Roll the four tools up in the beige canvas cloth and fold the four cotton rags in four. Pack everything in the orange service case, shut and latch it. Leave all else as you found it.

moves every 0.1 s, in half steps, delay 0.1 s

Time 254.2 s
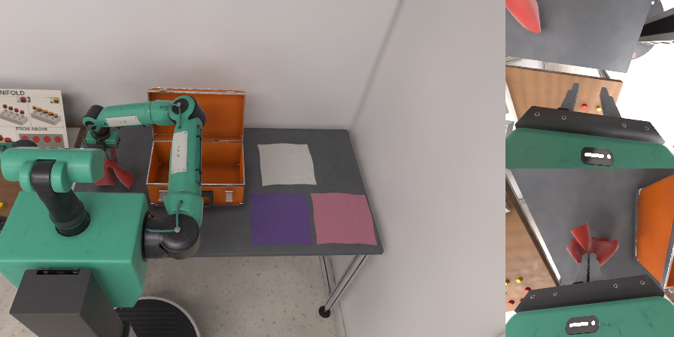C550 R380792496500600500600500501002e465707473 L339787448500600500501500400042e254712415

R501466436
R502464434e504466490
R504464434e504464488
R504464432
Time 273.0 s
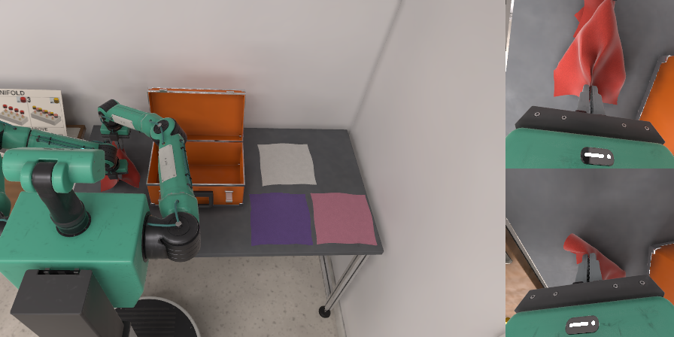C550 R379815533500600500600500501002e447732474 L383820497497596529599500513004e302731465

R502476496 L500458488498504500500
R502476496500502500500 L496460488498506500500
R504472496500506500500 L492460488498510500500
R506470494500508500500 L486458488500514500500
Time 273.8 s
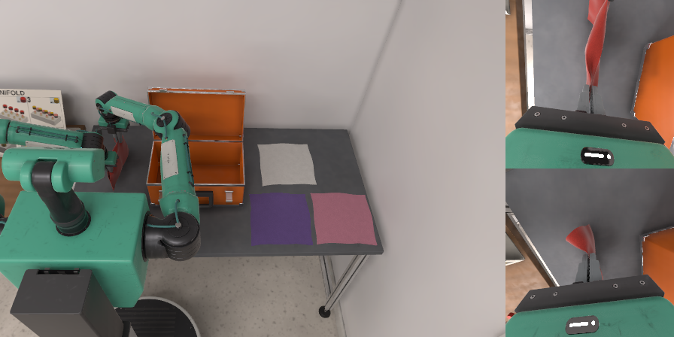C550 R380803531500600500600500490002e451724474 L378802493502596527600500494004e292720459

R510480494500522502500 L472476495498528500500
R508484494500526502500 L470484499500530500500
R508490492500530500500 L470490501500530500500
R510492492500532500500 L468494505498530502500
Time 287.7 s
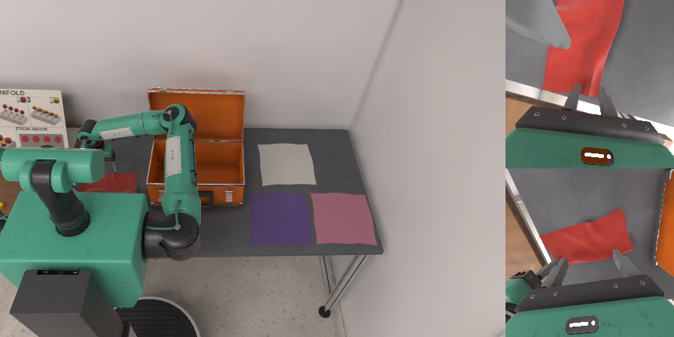C550 R372807494500600500600500501088e457717475 L347825481524597504519500402035e262735431

L502520498
L502516498
L502510496
L502504496
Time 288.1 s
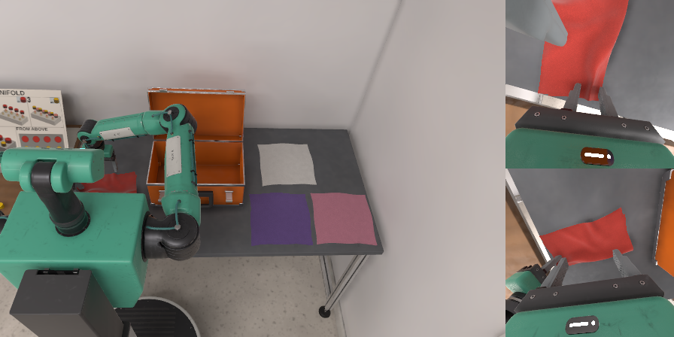C550 R372807494500600500600500501088e457717475 L347829481524597505519500402035e263738432

L502500498
hold
L502498498500500500497
hold
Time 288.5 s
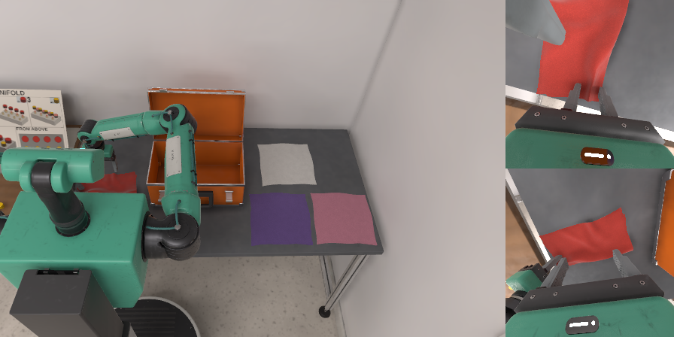C550 R372807494500600500600500501088e457717475 L347830481524597505519500402035e263738433

hold
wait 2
L502498498500500500494
hold
hold
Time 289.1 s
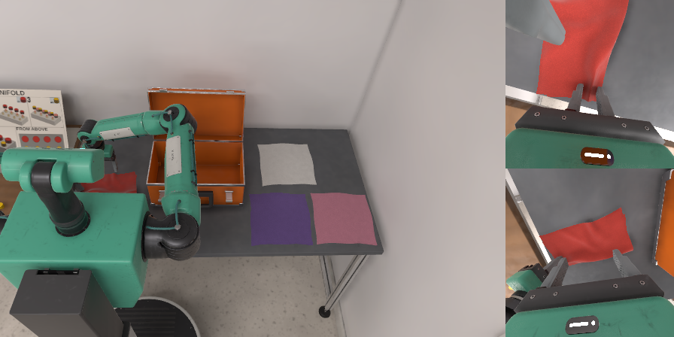C550 R372807494500600500600500501088e457717475 L347830481524597504519500402026e263738432

hold
L502498498500500500492
hold
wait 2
L500498498500500502493
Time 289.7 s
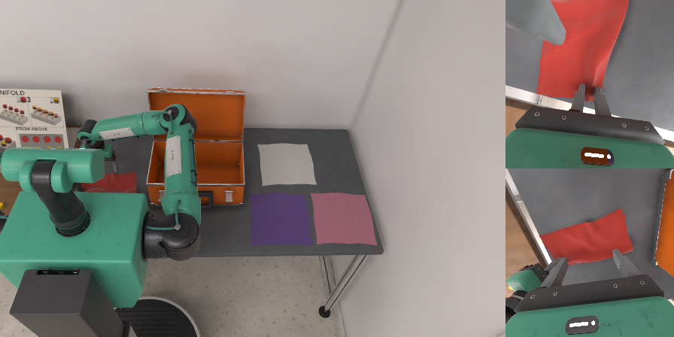C550 R372807494500600500600500501088e457717475 L347830481524597504519500402018e263738432

hold
hold
hold
L502498498500500500494
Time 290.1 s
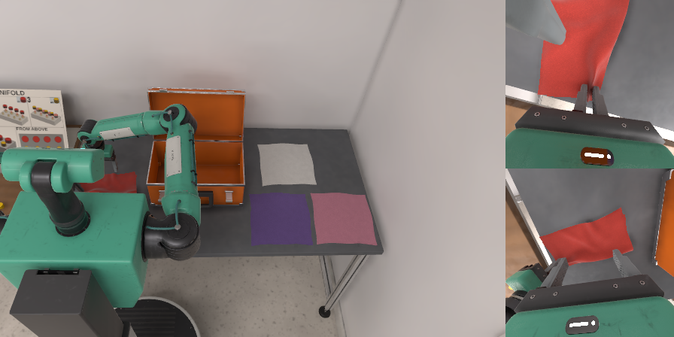C550 R372807494500600500600500501088e457717475 L347830481524597504519500402011e263738433

L502498498500500500494
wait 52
L502494496
L504490494
L504488492
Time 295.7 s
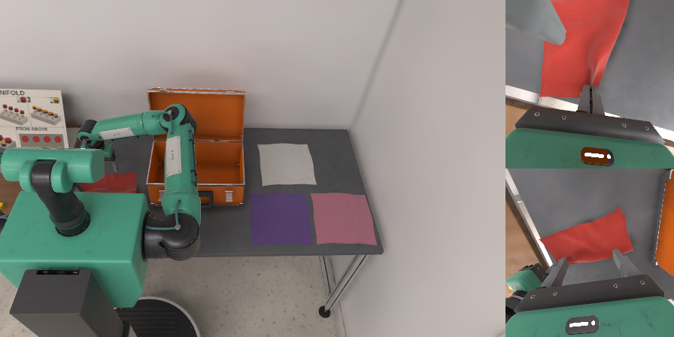C550 R372807494500600500600500501088e457717475 L347830481524597504519500402003e263738433

L502490492502500500511
L502494492e502494502
L502496494500500500520
L504496494
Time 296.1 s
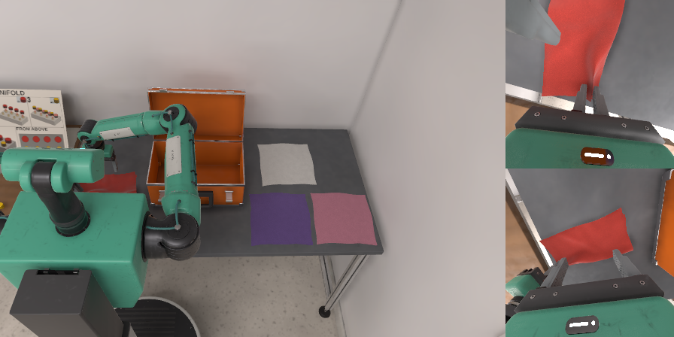C550 R372807494500600500600500501088e457717475 L347828480524597505519500402014e262737432

L504494494500500500504
L502492494
L502492496
L502490496
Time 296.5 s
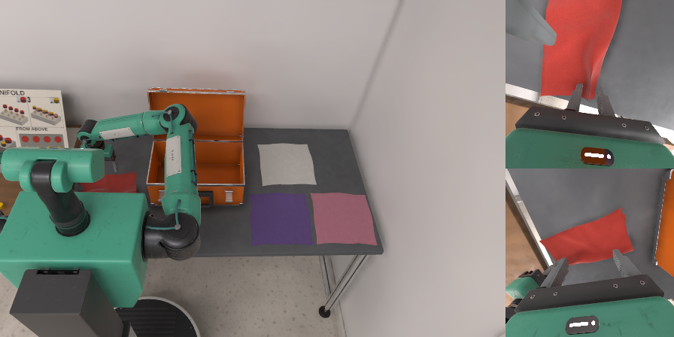C550 R372807494500600500600500501088e457717475 L347827479524597505519500402028e262736432

L500486496
L498478496
L498468494500502500503
L494456484500502502500
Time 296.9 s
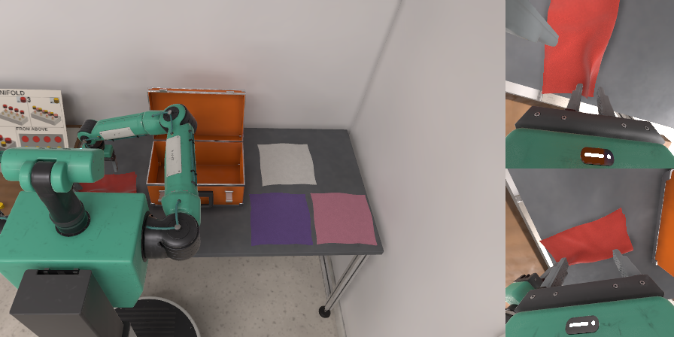C550 R372807494500600500600500501088e457717475 L347824479524597505519500402028e261735430

L493446472500504506503
L491440458500506510500
Re500504500 L489436448498508512500e487468478
L487434440498510514500e489466478
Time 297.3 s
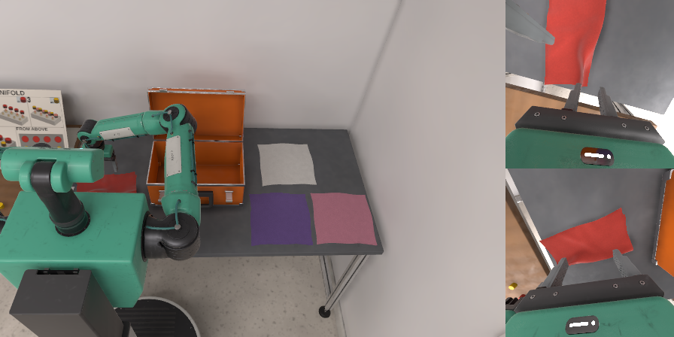C550 R372807494500600500600500501088e457717475 L345813473520598504515501401034e258731426

Re492500500 L485432436498510514505
L486434434498512516500
L488434434498512516500
L489440442498510514500
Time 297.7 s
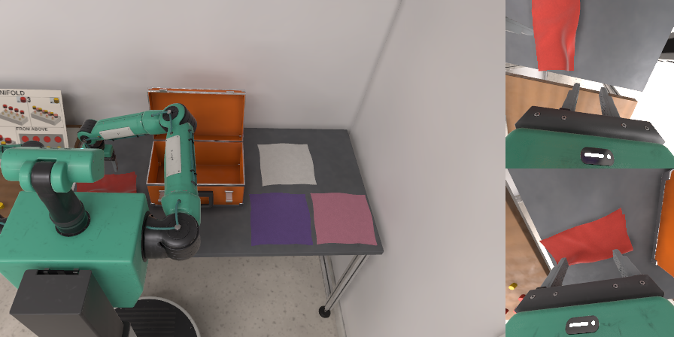C550 R372807494500600500600500501088e457716475 L341799460510600502508501400039e255723419

L491450452498508512500
L493464466498506508500
L497478478498502504503
L500490488
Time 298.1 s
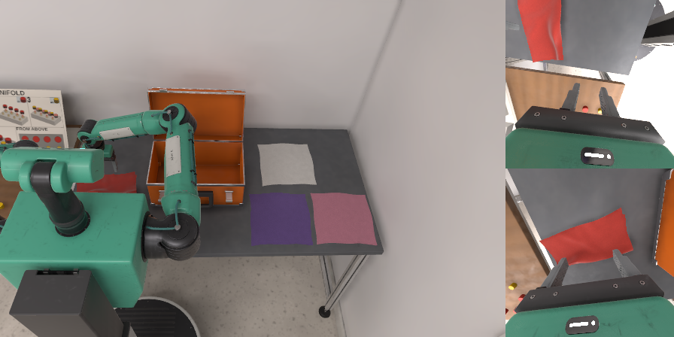C550 R372807494500600500600500501088e457717475 L339788449501600501501501400039e253720415

hold
hold
hold
hold
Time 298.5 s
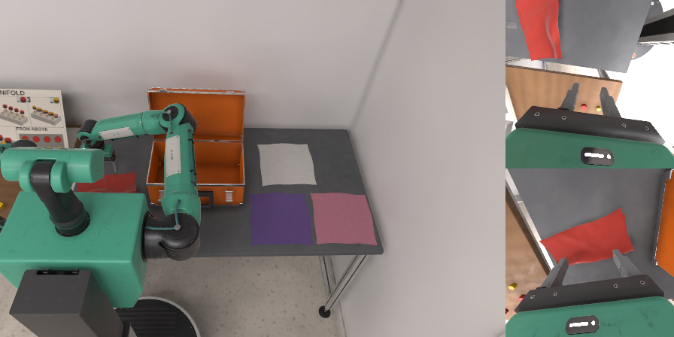C550 R372807494500600500600500501088e457717475 L339787448500600500501500400042e253719415

R502502496
R500510496500498500503
R498524496500494500500
R496536494500492500500
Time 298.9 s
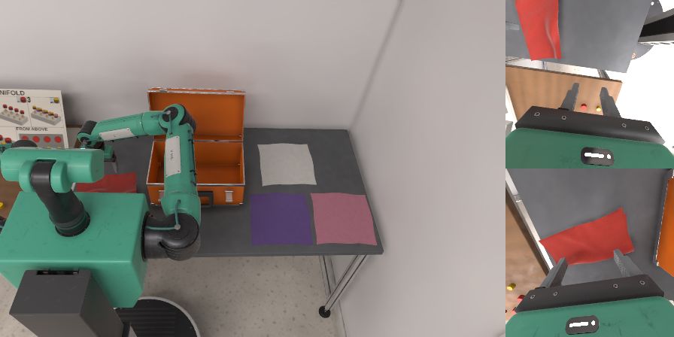C550 R372809493500600500600500502091e456717475 L339787448500600500501500400042e253719415

R496548492500490500500
R494554494500488500504
R494554494500488500500
R496550494502488500500
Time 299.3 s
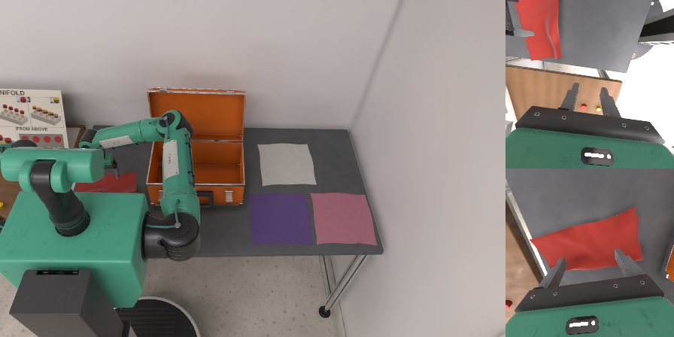C550 R370821492500600500599500510095e453724475 L339787448500600500501500400042e253719415

R498544494502492502500
R498534494500494502500
R500526496
R502518498
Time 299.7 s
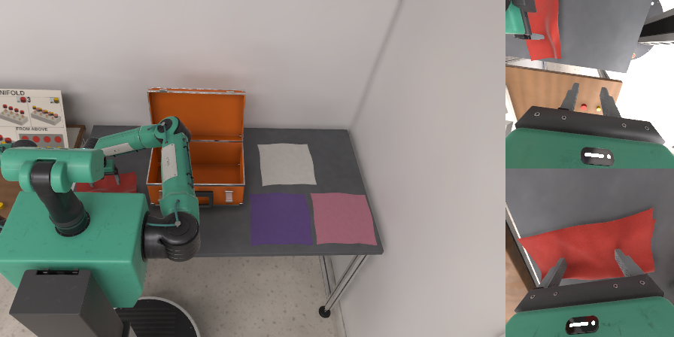C550 R369830491500600500599500517095e451731475 L339787448500600500501500400042e253719415

R502512498
R502508498
R502506498
R502506498
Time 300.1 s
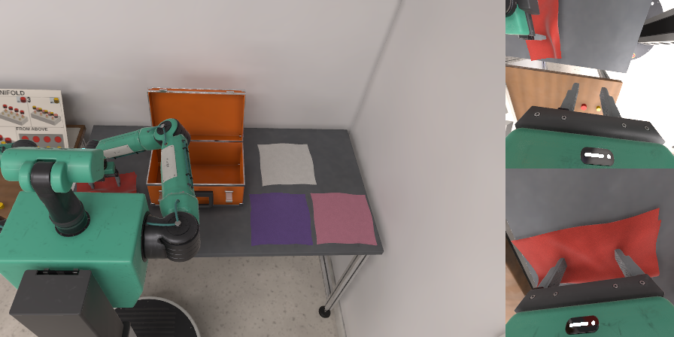C550 R369832491500600500599500516095e451734474 L339787448500600500501500400042e253719415

hold
hold
R502506498500500500490
R502506498500500500490
hold
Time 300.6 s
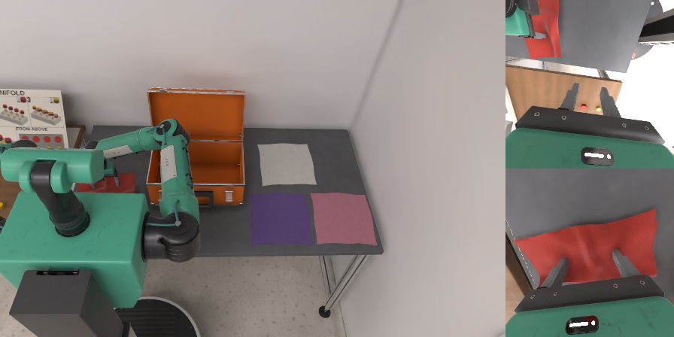C550 R369832491500600500599500516086e450734474 L339787448500600500501500400042e253719415

hold
R502506498500500500493
hold
hold
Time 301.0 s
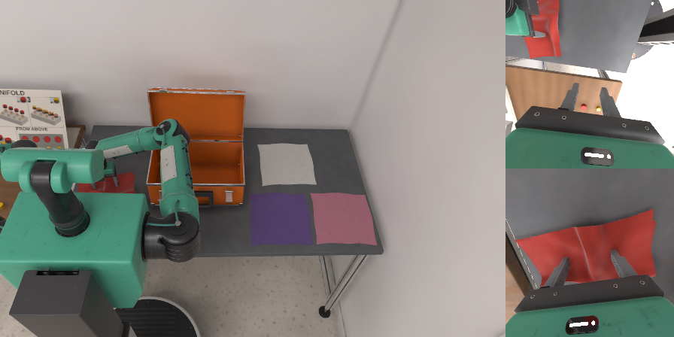C550 R369832492500600500599500516079e450734474 L339787448500600500501500400042e253720415

hold
R504506498500500500492
hold
hold
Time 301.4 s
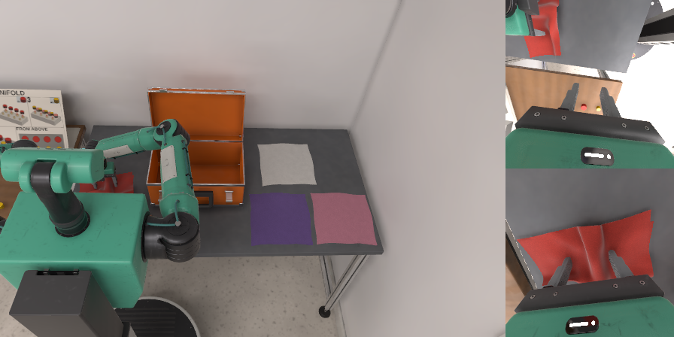C550 R369832492500600500599500516072e450734474 L339787448501600500501500400042e253720415

hold
R502506498500500500492
hold
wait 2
R502506498500500500490
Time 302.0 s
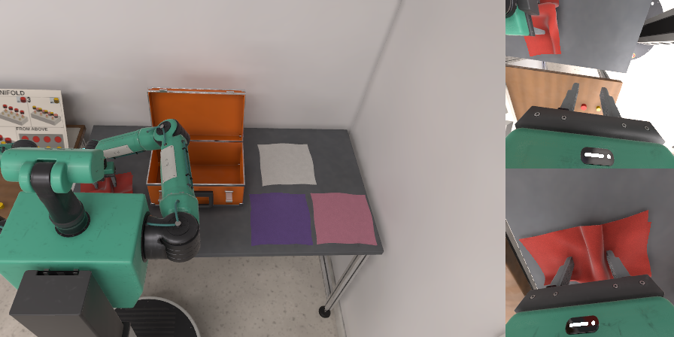C550 R369832492500600500599500516064e450734474 L339787448500600500501500400042e253719415

R502506498500500500490
R504506496500500500503
hold
R502506498500500500490
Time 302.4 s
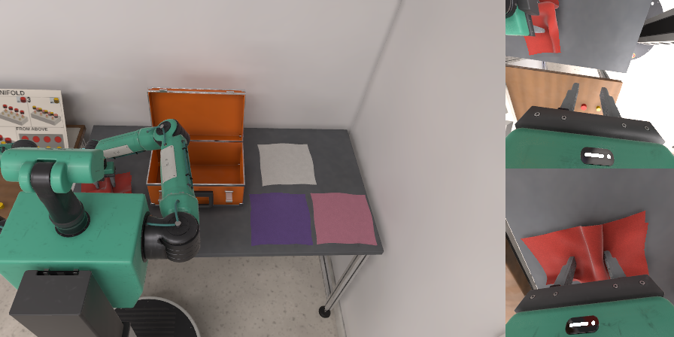C550 R369832492500600500599500516057e450734474 L339787448501600500501500400042e253719415

R502506498500500500490
hold
hold
R504506498500500500493
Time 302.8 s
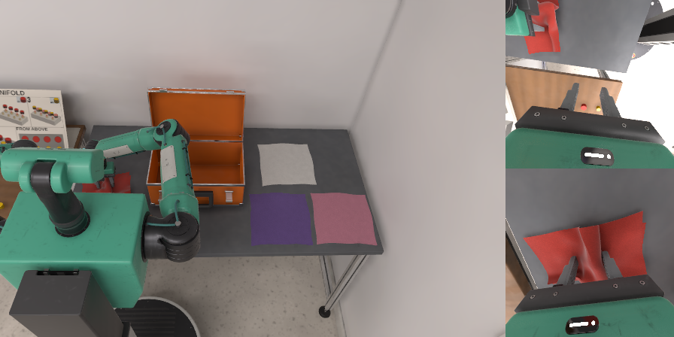C550 R369832492500600500599500516048e450734474 L339787448500600500501500400042e253719415

hold
hold
hold
R502506496500500500492
hold
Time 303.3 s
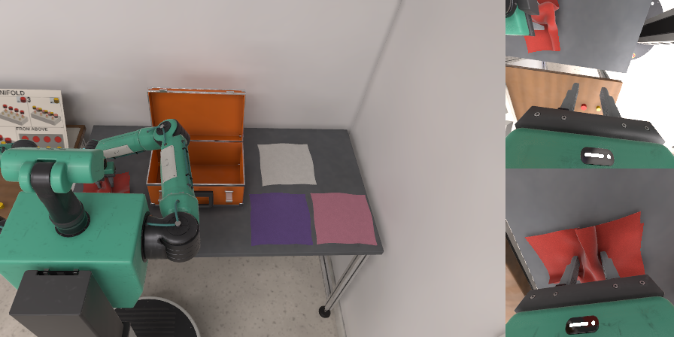C550 R369832492500600500599500516042e450734474 L339787448501600500501500400042e253719415

hold
hold
R502506498500500500490
R502506498500500500490
hold
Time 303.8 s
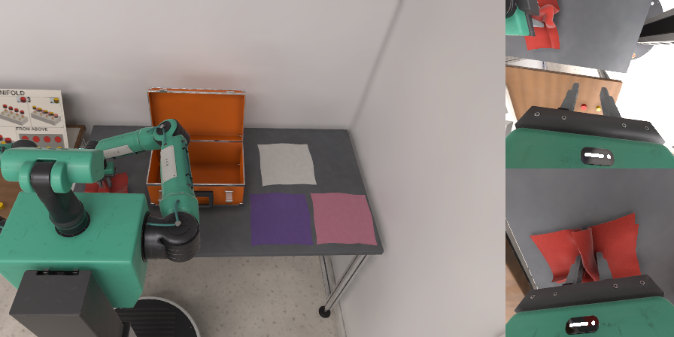C550 R369832492500600500599500516025e450734474 L339787448500600500501500400042e253719415

hold
R504506498500500500493
hold
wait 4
R504506496500500500497
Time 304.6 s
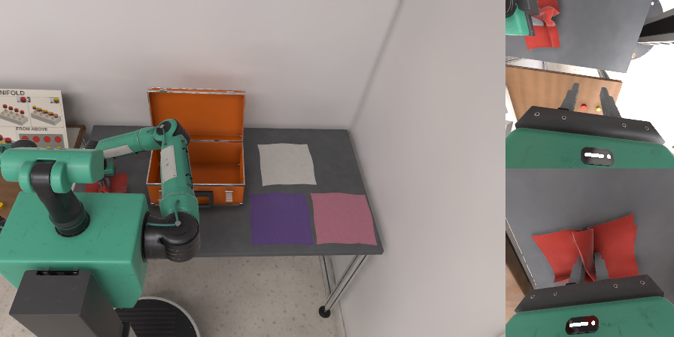C550 R369832492500600500599500516019e450734474 L339787448501600500501500400042e253719415

hold
R502506498500500500497
hold
R502506498500500500497
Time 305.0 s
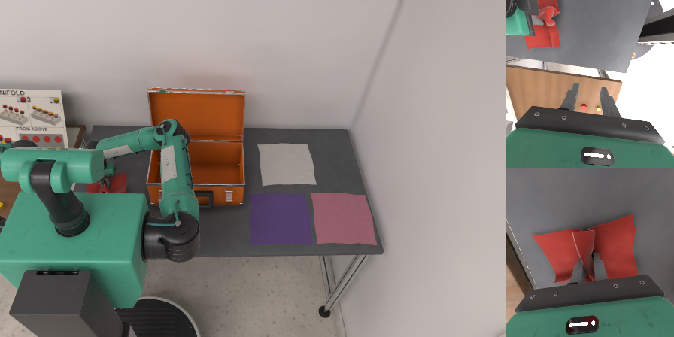C550 R369832492500600500599500516015e450734474 L339787448500600500501500400042e253719415

hold
R504506498500500500497
hold
R502506498500500500497
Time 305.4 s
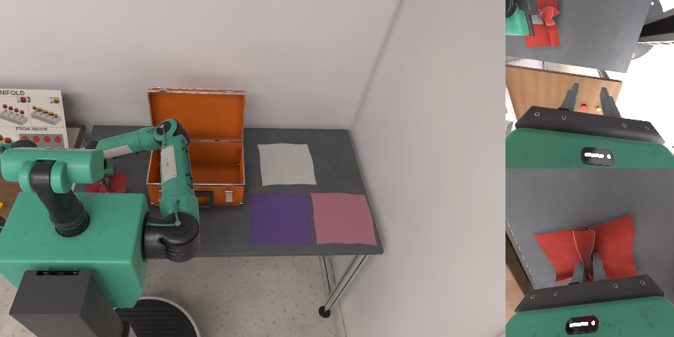C550 R369832492500600500599500516011e450734474 L339787448501600500501500400042e253719415

hold
R504506496500500500497
hold
R504506498
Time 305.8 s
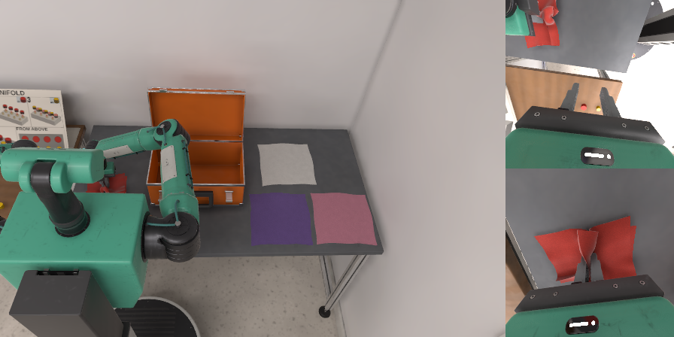C550 R369832492500600500599500516005e450734474 L339787448501600500501500400042e253719415

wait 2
R504504498
R504502498
R504496498
R504490498e496492500
R502482498
R500476496
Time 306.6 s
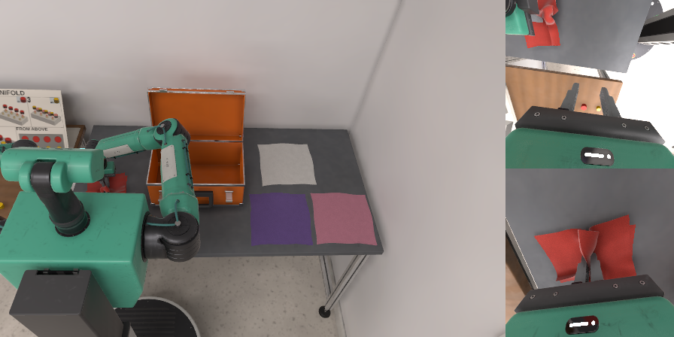C550 R370832492500600500599500516005e450733474 L339787448501600500501500400042e253720415

R502478496
R502478498
R502480500
R502484498
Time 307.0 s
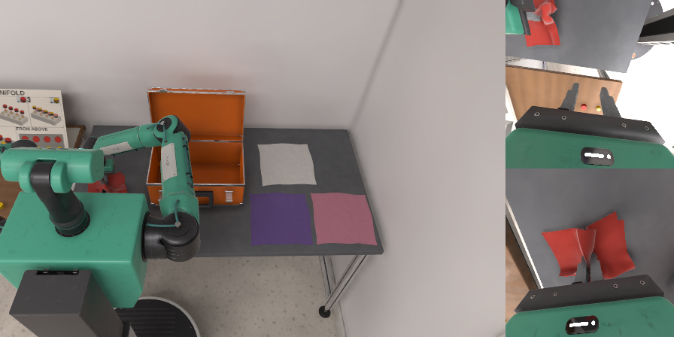C550 R369827491500600500599500516004e451730475 L339787448501600500501500400042e253720415

R502488498
R502492498
hold
hold
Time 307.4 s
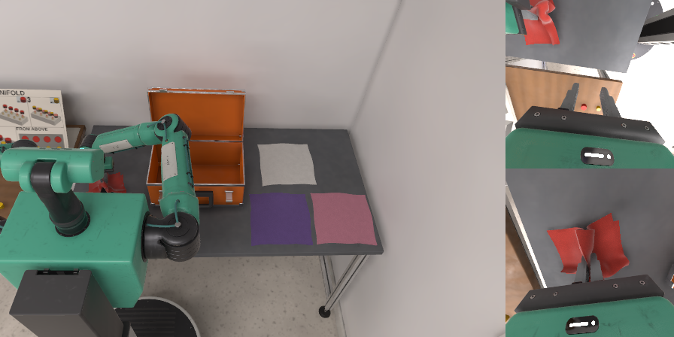C550 R369825492500600500599500516004e451728475 L339787448501600500501500400042e253720415

R502494498
R504490498
R504484498
R504476500
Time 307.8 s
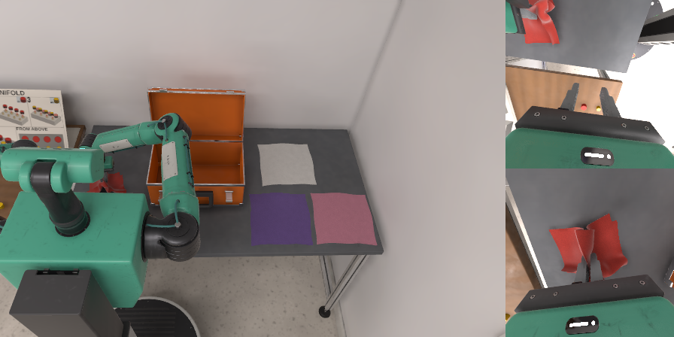C550 R370824492500600500599500516004e452728475 L339787448501600500501500400042e253720415

R504468500
R504464500
R504464500
R506464502
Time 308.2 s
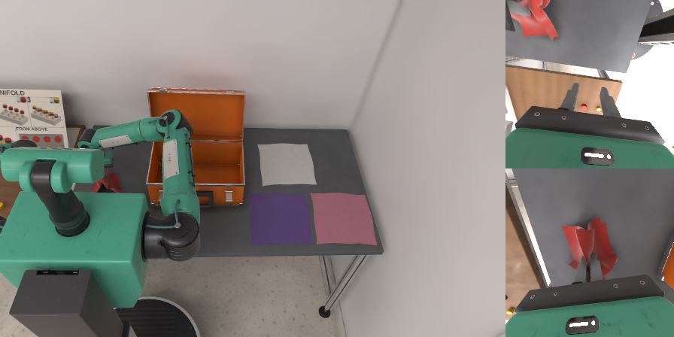C550 R370817492500600500599500516004e453724475 L339787448501600500501500400042e253720415

R508462502500502500500
R510462502500504500500
R510464502500506500500
R512466502500506500500
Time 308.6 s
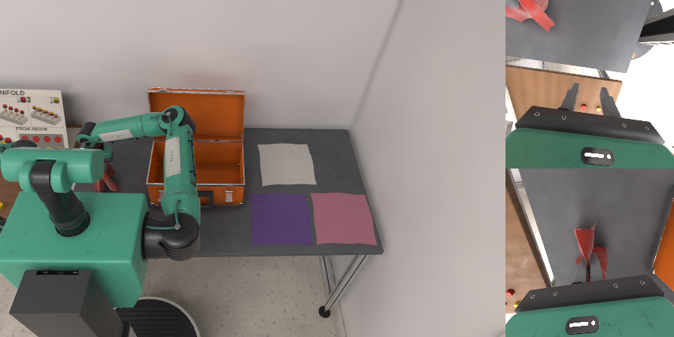C550 R371809493500600500599500514004e456719475 L339787448501600500501500400042e253720415

R512470502500506500500
R510474502e504482498
R506482500500504500500
R504488500
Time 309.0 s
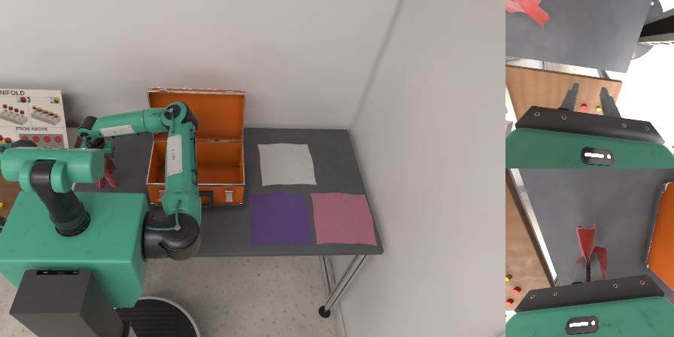C550 R373803494500600500599500511004e458715474 L339787448500600500501500400042e253720415

hold
R502496498
hold
hold
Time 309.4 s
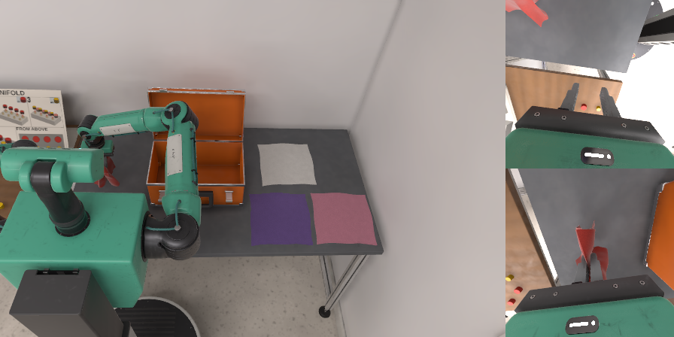C550 R373802494500600500600500510004e458714474 L339787448501600500501500400042e253719415

hold
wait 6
R508490498
R516480500
R526464505500502502500
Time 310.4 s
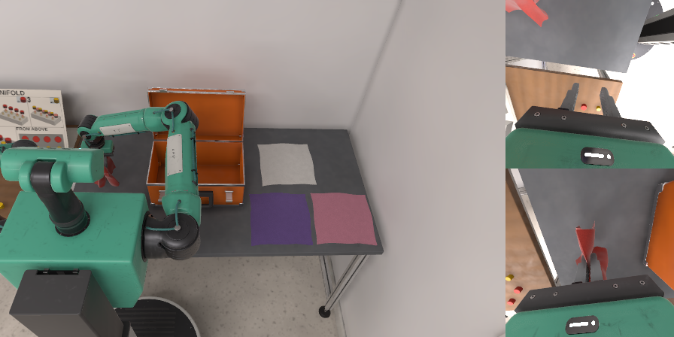C550 R374802494500600500600500510004e459713474 L339787448501600500501500400042e253719415

R536452507
R546440509500504500500
R552430511
R554426511500504500500
